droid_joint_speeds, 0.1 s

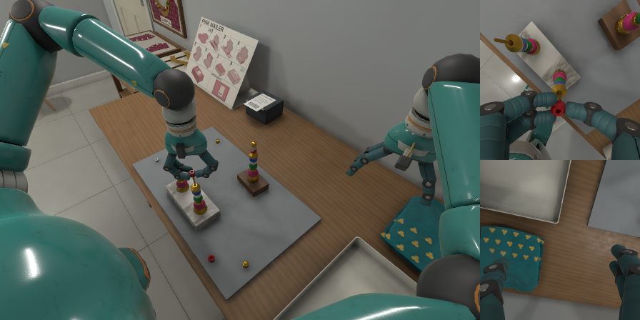R joints 117 71 -66 68 97 -107 -65, 596 -343 224, 0 1 -100, 0 100 1, 126, tips 0 -75 146, 12 74 147, -12 74 147. L joints 151 54 -101 116 -58 73 23, 393 40 178, 0 0 -100, 50 -87 0, 8, tips 0 14 129, 12 -11 130, -12 -11 130. Torso joints 385. Base. Camera 135 -301 642, 56 43 -71, 59 -80 -2

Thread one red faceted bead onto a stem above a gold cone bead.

[0.00, 0.00, 0.00, 0.00, 0.00, 0.00, 0.00, 0.00, 0.000, 0.000, 0.000, 0.000, 0.000, 0.000, 0.000, 0.000, 0.000, -0.12, -0.04, -0.07, 0.10, -0.17, -0.15, 0.10, 1.00, 0.000, 0.000, 0.000, 0.000, 0.000, 0.000, 0.000, 0.000, 0.000, 0.000, 0.000, 0.000, 0.00]
